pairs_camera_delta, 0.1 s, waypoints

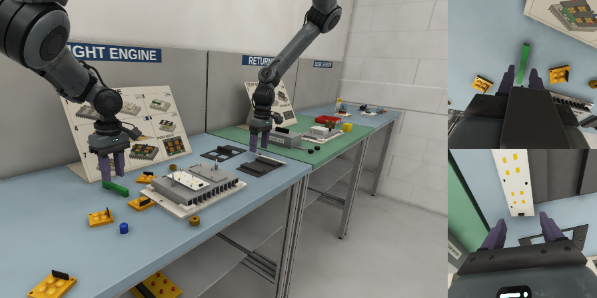R 144 -8 1089, -6 95 32, -67 20 -72, 70. L -316 72 750, -4 94 33, 53 -25 81, 33. Base. Camera 381, 5 -95 -32

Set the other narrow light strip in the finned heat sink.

R: position x=+0 y=+30 z=+7 rotation rx=+0.3 ry=-0.3 rz=-0.7 | L: position x=-1 y=+0 z=-2 rotation rx=-0.2 ry=+0.3 rz=+0.5 | base forward=+0 left=+0 turn_left=+0.0
